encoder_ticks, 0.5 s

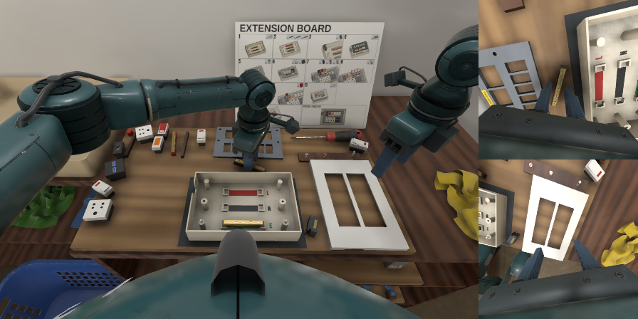R joints 88 67 -84 117 90 -94 20, 398 -294 161, 0 -1 -100, 49 -87 1, 60. L joints 82 3 -97 66 86 -80 -51, 502 -32 48, -1 0 -100, -90 43 1, 26. Torso joints 380. Base. Head 0 49. Camera 108 0 505, 66 0 -75, 0 -100 0
3044,2814,1088,3377,3077,981,2277,60,2980,2081,945,2802,3023,1133,1468,26,380,0,0,2048,2046,2603

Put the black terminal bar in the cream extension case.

3044,2814,1088,3377,3077,981,2277,60,2963,2076,940,2787,3011,1147,1462,26,380,0,0,2048,2044,2603
